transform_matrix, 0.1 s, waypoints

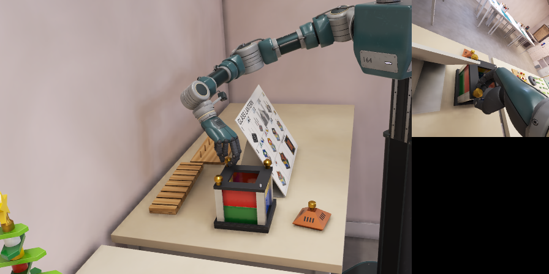R 580 -142 160, 0 1 -100, -23 97 0, 23, tips 14 28 124, 24 68 125, 5 64 125, -10 40 58, -22 41 53. Base. Camera 1222 892 714, -45 -81 -36, -85 51 -9
matrix: -0.973 -0.230 0.004 0.580 -0.230 0.973 0.005 -0.142 -0.005 0.004 -1.000 0.160; gripper: 0.023; thumb: 0.014 0.028 0.124; index: 0.024 0.068 0.125; middle: 0.005 0.064 0.125; ring: -0.010 0.040 0.058; little: -0.022 0.041 0.053
base: 0.000 0.000 0.000

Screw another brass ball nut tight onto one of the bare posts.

matrix: -0.763 -0.647 0.000 0.578 -0.647 0.763 0.006 -0.141 -0.004 0.004 -1.000 0.160; gripper: 0.028; thumb: 0.015 0.028 0.124; index: 0.023 0.068 0.125; middle: 0.006 0.070 0.125; ring: -0.010 0.040 0.063; little: -0.021 0.039 0.058
